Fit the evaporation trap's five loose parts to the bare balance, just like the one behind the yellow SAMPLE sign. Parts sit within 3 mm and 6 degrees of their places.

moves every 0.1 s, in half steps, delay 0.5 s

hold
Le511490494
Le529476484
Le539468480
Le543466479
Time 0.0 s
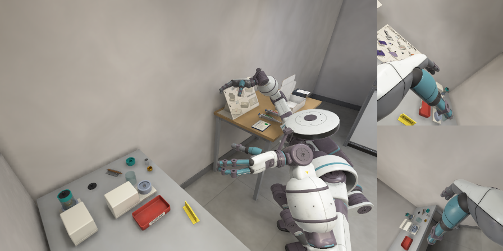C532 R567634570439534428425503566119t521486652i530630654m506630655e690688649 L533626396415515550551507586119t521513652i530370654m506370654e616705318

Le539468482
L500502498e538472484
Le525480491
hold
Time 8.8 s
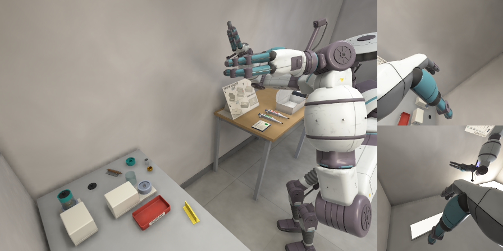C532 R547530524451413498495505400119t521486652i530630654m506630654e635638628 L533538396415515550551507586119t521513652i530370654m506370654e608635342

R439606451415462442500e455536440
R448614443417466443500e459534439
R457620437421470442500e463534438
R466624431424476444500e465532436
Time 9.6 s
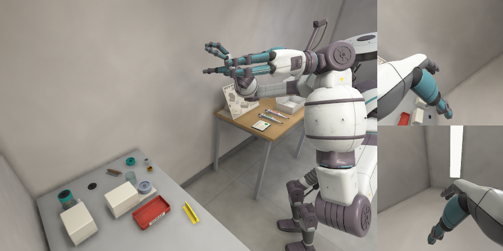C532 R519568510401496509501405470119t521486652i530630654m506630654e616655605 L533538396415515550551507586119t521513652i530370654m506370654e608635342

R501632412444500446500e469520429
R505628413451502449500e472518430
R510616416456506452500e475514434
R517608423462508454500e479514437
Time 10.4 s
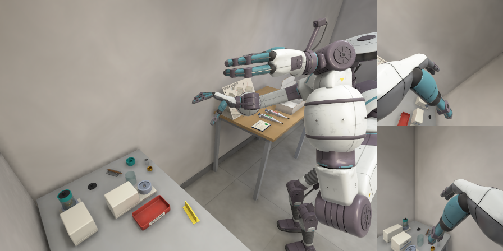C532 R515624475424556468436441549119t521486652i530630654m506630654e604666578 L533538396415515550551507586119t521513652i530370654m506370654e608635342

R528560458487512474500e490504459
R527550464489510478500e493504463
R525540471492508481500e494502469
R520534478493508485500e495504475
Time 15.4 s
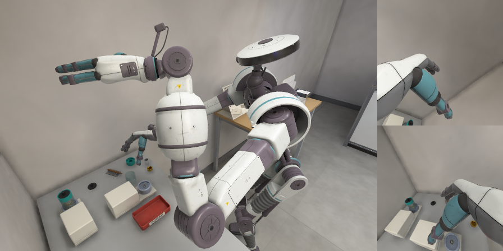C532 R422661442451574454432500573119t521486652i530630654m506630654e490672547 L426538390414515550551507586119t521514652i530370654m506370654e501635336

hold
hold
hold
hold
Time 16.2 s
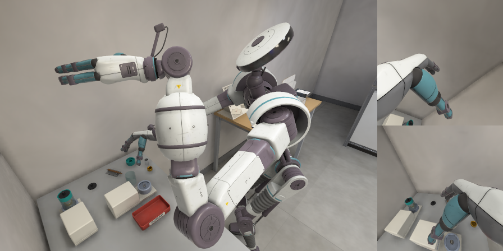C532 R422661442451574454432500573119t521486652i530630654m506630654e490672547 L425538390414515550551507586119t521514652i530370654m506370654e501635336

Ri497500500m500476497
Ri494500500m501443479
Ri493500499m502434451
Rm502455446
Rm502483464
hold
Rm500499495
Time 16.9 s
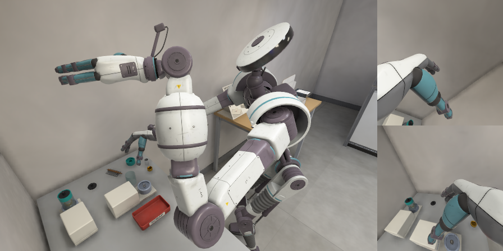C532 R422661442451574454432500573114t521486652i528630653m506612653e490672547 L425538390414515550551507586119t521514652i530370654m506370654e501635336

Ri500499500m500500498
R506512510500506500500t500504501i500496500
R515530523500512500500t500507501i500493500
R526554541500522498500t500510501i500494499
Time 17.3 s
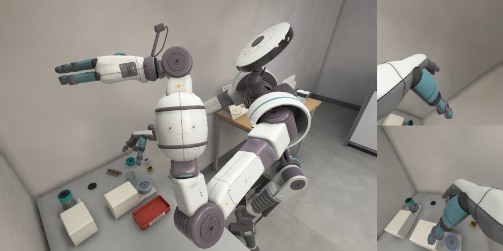C532 R422661442451574454432500573084t521486652i522626654m508555596e490672547 L425538390414515550551507586119t521514652i530370654m506370654e501635336

R532568555502530498500t500510500i500493498e531538513
R530564549502528498500t500510500i500493499e528532511
R521544531502520498500t499510500i499492500e524530501
R515526515500512498500t500510500i500490500e549568466
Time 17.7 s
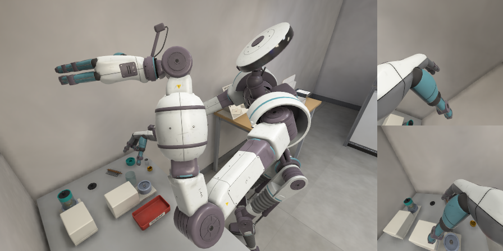C532 R423663443450574456434500575078t522489653i522619656m508554593e490672547 L425538390414515550551507586119t521514652i530370654m506370654e501635336

R513524515500512498500t500511500i500494500e578602441
R515526519502514498500t500510500i500495500e582596440
R513524521502514500500t500502500i500496500e568568455
R513524519502512502500t500499500i500499500e562558459
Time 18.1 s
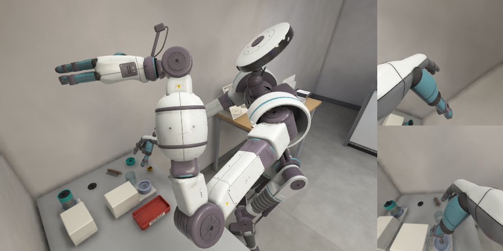C532 R428675453444575465448500585060t522502653i522610654m509554593e496680550 L425538390415515550551507586119t521514652i530370654m506370654e501635336

R523538531500520500500t500501500i500499500e588572446
R536552545500528500500t500506500i500495500m500500499e613582433
R542566556502536498500t501514499i501486499m500500496e623578435
R543572562504540498500t500501500i499500500m500500501e616564443
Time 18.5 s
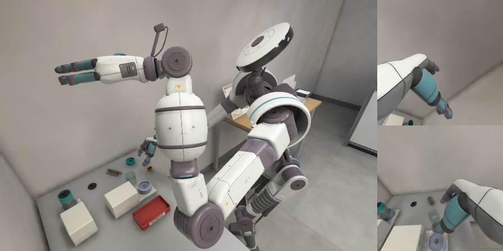C532 R431680457443576470455501589043t521515653i522601654m509554593e509695542 L425538390414515550551507586119t521514652i530370654m506370654e501635336

R537578562504542498500t500497500m500500502e600546452
R526584557502542498500i499507500m500500502e584534460
R512580546502538498500e559522465
R497568530502532498500e531510469
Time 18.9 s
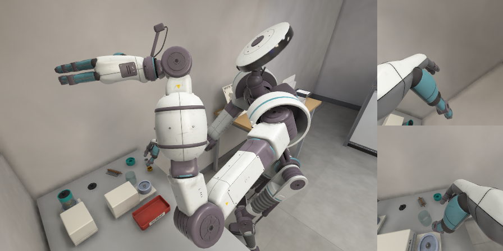C532 R436689465440577479469502595038t521517653i522597654m509554592e526709531 L425538390415515550551507586119t521514652i530370654m506370654e501635336

R491546514502522500500e511502476
R494522504502510500500e503500488
R498506502
hold
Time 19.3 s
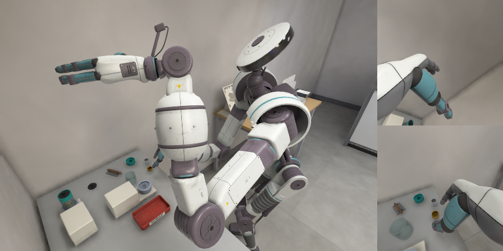C532 R443705478438578497497502600039t522517653i521598654m509554593e547720521 L426538390414515550551507586119t521514652i530370654m506370654e501635336

hold
hold
R484514503t500502500i501498500
R470528507t500506500i501495500
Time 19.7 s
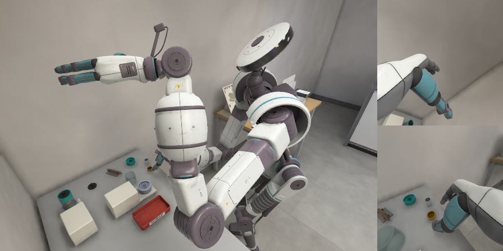C532 R442713481439579505509500600039t522517653i521598654m509554593e551721517 L425538390414515550551507586119t521514652i530370654m506370654e501635336

R464534510
R466532505t500504500i500496500
R470530503t500503500i500496500
R476524503t500503500
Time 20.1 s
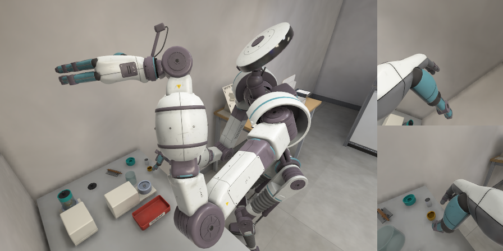C532 R442713481439579505509500600039t522517653i521598654m509554593e551721517 L425538390414515550551507586119t521514652i530370654m506370654e501635336

R486514503t500503500i500497500
Rt500505500i500495500m500500499
Rt499500500i500500501m500501500
Rt500502500i500499500m500501500
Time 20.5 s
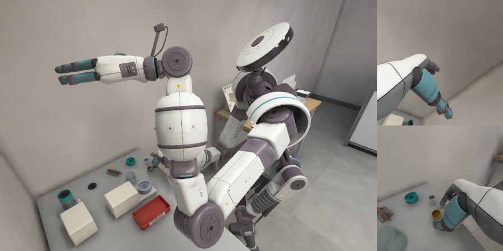C532 R434720483439579505509500600031t522523653i522593654m509554593e550721516 L425538390414515550551507586119t521514652i530370654m506370654e501635336

Rt500501500m500500501
R500504498t500504500i500495500
R502506498t500504500
Rt500504500i500496500
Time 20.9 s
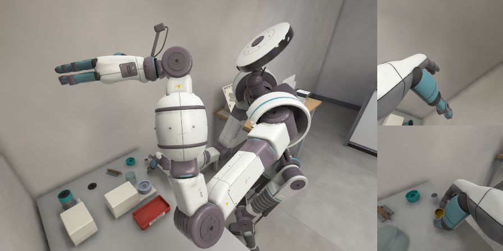C532 R432722483439579505509500600024t521527653i522589655m509554592e549720516 L425538390414515550551507586119t521514652i530370654m506370654e501635336

Rt500504500i501495500
Rt500504500i501495500
Rt500499500i500499500
Rt500503499i500497499m500500499
Rt501507498i501494498m500500496
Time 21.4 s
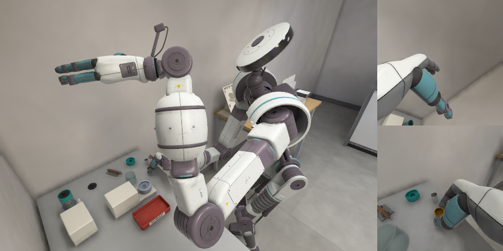C532 R432723483439579505509500600019t521530653i522585655m509554593e549720516 L425538390414515550551507586119t521514652i530370654m506370654e501635336

Rt501510498i501492498
Rm500500496
R500500500i501492498m500500496
Rm500500496
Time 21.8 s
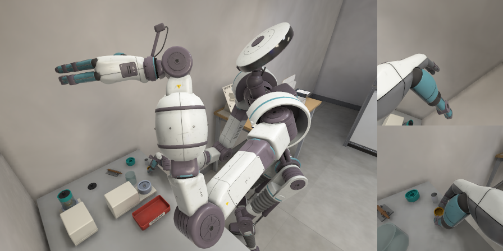C532 R432723483439579505509500600017t521531653i523583655m509554593e550721516 L425538390414515550551507586119t521514652i530370654m506370654e501635336

R500498500500498500500m500500496e494498508
R500480502500490500500e495500522
R500458502500480500500m500500496e495500534
R500442498500470500500e494498540
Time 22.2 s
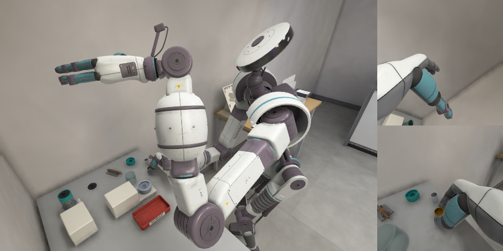C532 R432723483439579505509500600015t522533653i523582654m509554588e550721516 L425538390414515550551507586119t521514652i530370654m506370654e501635336

R498434490500464500500m500500496e488496543
R497434480500462500500e484494537
R495438468500462500500m500501498e479492527
R492448456500464500500e477492517
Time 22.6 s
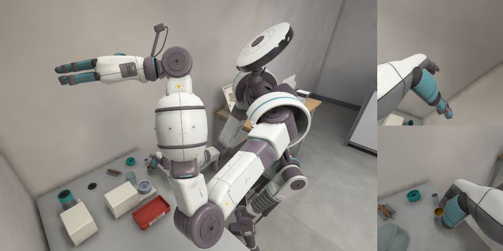C532 R432721483439579503504500600015t522533653i523582654m509555584e549720518 L425538390414515550551507586119t521514652i530370654m506370654e501635336

R494458446500464500500e476492511
R493468438498464500500e480492507
R495478434498462500500e484492505
R495490430498462500500e486494505
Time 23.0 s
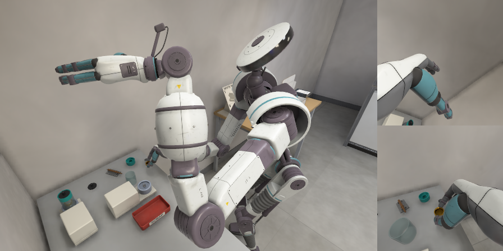C532 R432708479440579488480500598015t522533653i523582654m509555579e547720526 L425538390414515550551507586119t521514652i530370654m506370654e502635336

R497498432500464500500e488494507
R497508440500468500500e492496508
R498516454498474500500e499498512
R499516476498484500500
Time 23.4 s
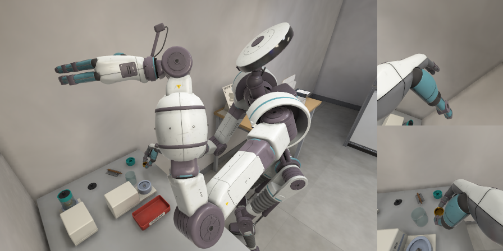C532 R430700467445579473456500590016t522533653i523582654m509556579e542718528 L425538390414515550551507586119t521514652i530370654m506370654e501635336

R498506492
hold
hold
R503504482
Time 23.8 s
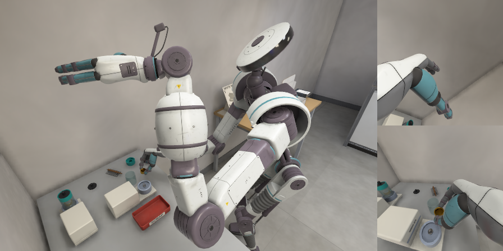C532 R430700454453579461436499577016t522533653i523582654m509556579e539716529 L425538390414515550551507586119t521514652i530370654m506370654e501635336

R506508464
R506514456
R504516464
R503516476
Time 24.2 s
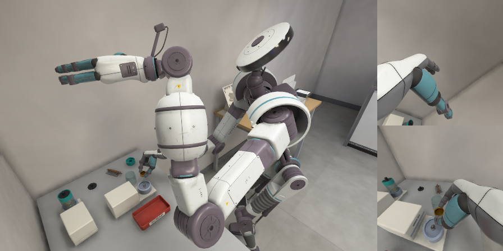C532 R430701452455579459432500574016t522533653i523582654m509556579e539716530 L425538390414515550551507586119t521514652i530370654m506370654e501635336

R503514488e502502500
R502516496
R500516500
R500516500
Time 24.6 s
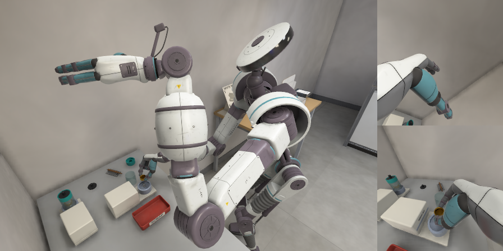C532 R431703445455579459432500574016t522533653i523582654m509556579e539717526 L425538390414515550551507586119t521514652i530370654m506370654e501635336

R500514500
R500512500
R500508502
hold
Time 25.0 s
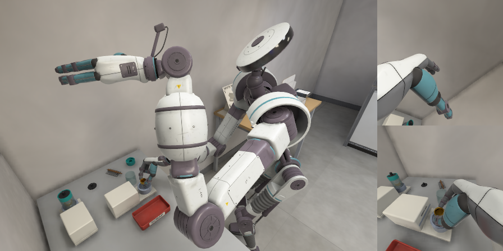C532 R431706443455579459432500574016t522533653i523582654m509556579e540717524 L425538390414515550551507586119t521514652i530370654m506370654e501635336

R500500500
hold
hold
R500502500
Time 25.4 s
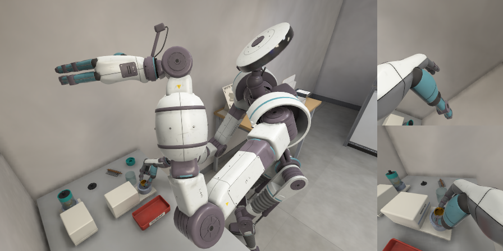C532 R431709442455579459432500574016t522533653i523582654m509556579e541718525 L425538390414515550551507586119t521514652i530370654m506370654e501635336

R500504500
hold
hold
R498502500500498500500t501507499i501494499
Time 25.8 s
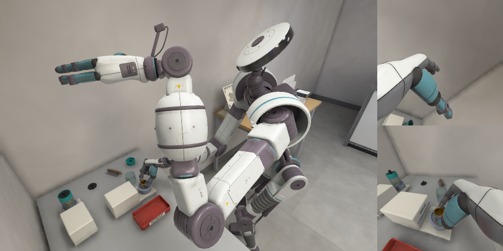C532 R431709443455579458432500574016t522533653i523582654m509556579e542718525 L425538390414515550551507586119t521514652i530370654m506370654e501635336

Rt500502500i500498500
Rt500499500i500501500
hold
R500504500t500499500i500501500
R500502500i500501500
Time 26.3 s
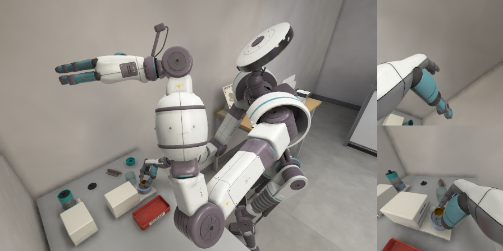C532 R431709443455579458432500574016t522533653i523582654m509556579e542718525 L426538390414515550551507586119t521514652i530370654m506370654e501635336

R500496500t500497500i500503500
R500486500t500493500i499507500m500499504
R500470500t500491500i499509500m500499508
R502456504i499507500m500498509e480490497
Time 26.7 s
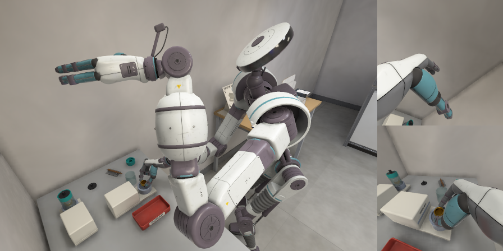C532 R431709443455579458432500573018t522531653i523583654m509556579e542718525 L425538390414515550551507586119t521514652i530370654m506370654e501635336

R511440522500502500500m500500508e480490505
R520432547500504500500m500500506e489494517
R523436575500506500500e499500532
R520450595500506500500e506500550
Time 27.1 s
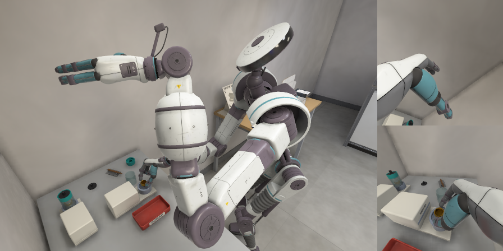C532 R431708443455579458432500573025t522526653i522589655m509555581e542718525 L425538390414515550551507586119t521514652i530370654m506370654e501635336

R515472605500506500500e517502563
R507492612500508500500e525504573
R503514614500508498500e537504578
R501526612502506500500e545504580
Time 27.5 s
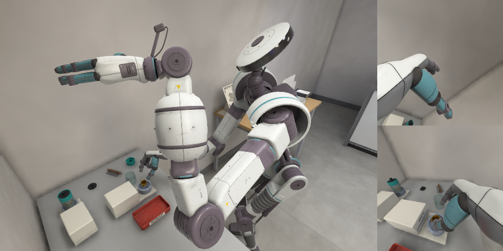C532 R434695449454579459433500574032t522521653i522594655m509554591e539716526 L425538390415515550551507586119t521514652i530370654m506370654e501635336

R501536608502506500500e551502580
R499544606500506500500e555502578
R494550600500506500500e557498574
R492556590500506500500e555496564
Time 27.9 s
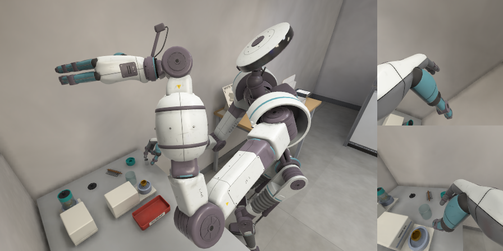C532 R436691470452578461437500577032t522521653i522594655m509554592e542717538 L425538390415515550551507586119t521514652i530370654m506370654e501635336

R489554563500506500500e542496544
R488548537
R491530514
R496512504
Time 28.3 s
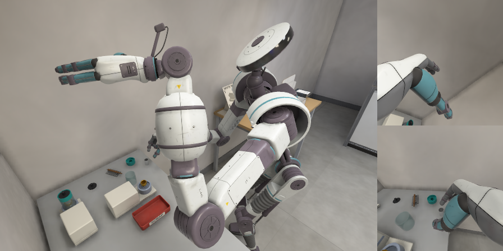C532 R436698493451579462440500580032t522521653i522594655m509554592e552718554 L425538390415515550551507586119t521514652i530370654m506370654e501635336

hold
hold
R484516491t500502500i500499500
R467532481t499506500i500496500
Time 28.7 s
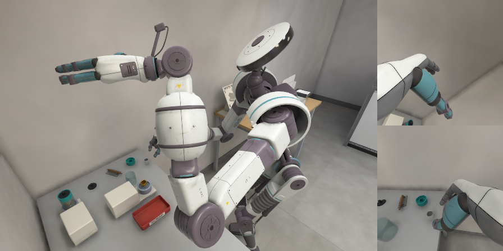C532 R434709505450579464442501582032t522521653i522594655m509554592e561717564 L425538390414515550551507586119t521514652i530370654m506370654e502635336

R459540476
R463536480t499505500i500496500e483504481
R471532483t500504500i500496500e485502485
R479526487t500504500i500496500e489502488
R490514490t500504500i500496500e496500492
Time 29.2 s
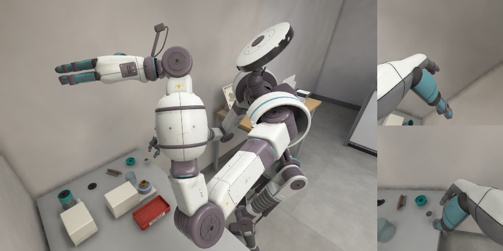C532 R433710504450579464442500582032t522522653i522594655m509554592e561717564 L426538390414515550551507586119t521514652i530370654m506370654e502635336

Rt500504500i500496500
R500500500t500504500i500496500
Rt500504500i500496500
Rt500504500i501495500
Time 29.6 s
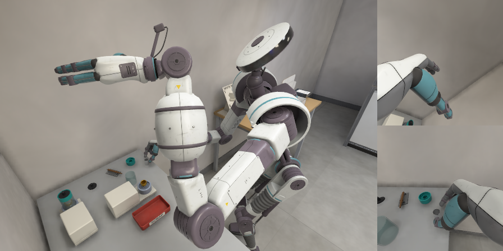C532 R425718500450579464442501582023t521528653i522589655m509554592e557718559 L425538390414515550551507586119t521514652i530370654m506370654e501635336

Rt500504500i501495500
Rt500505500i501495500
Rt500500499i499500500
Rt500503499i500497499
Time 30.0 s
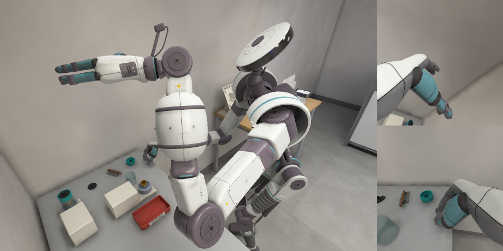C532 R424720499450579464442500582016t521533653i523584655m509554592e557718558 L425538390414515550551507586119t521514652i530370654m506370654e502635336

Rt501507498i501493498m500500497
Rt501509498i502491498m500499496
Ri501492498m500500496
R500496500t501509498i501492498m500500496
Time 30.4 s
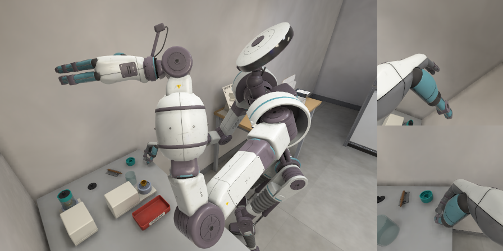C532 R424720499450579464442500582009t521537654i524579655m509554592e557718558 L425538390414515550551507586119t521514652i530370654m506370654e501635336

R500476498500502500500m500500496
R500450492m500500496
R505426468500504502500m500500496e463496472
R510420442e450496454
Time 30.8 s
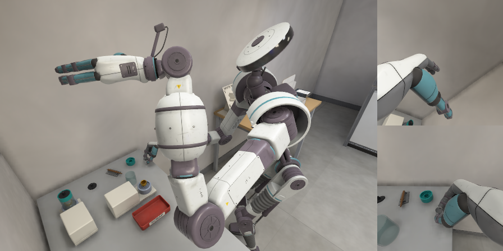C532 R424720499450579464442500582008t522538653i524578655m509554590e557718558 L425538390414515550551507586119t521514652i530370654m506370654e501635336

R510428415500500500500m500500496e447498434
R512444397500496498500e438490445
R511462387500494500500e434482459
R511474385502490500500m500502499e444484454
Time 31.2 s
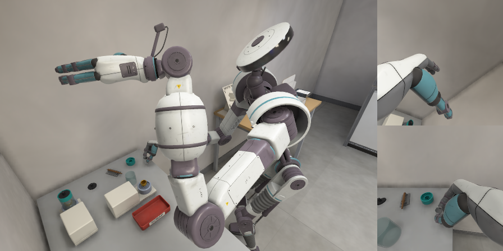C532 R424715498449579464443500582008t522538653i524578655m509554585e555718557 L425538390414515550551507586119t521514652i530370654m506370654e501635336

R509482386500486498500e459490440
R507482392500484500500e469492437
R508484414500486500500e478494455
R507486442500488500500e485494473
